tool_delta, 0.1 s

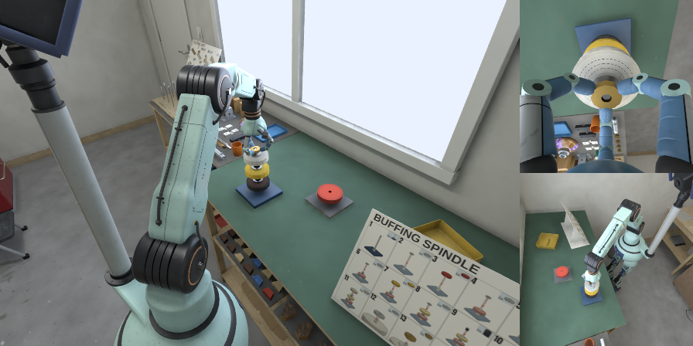R -54 610 932, 0 100 0, -100 0 4, 30, tips 0 -24 132, 20 11 132, -20 11 132. Base. Camera 824, -4 61 79, 100 6 0

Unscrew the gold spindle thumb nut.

R499501498500500446485t500509495i487494492m514494492 B500500500
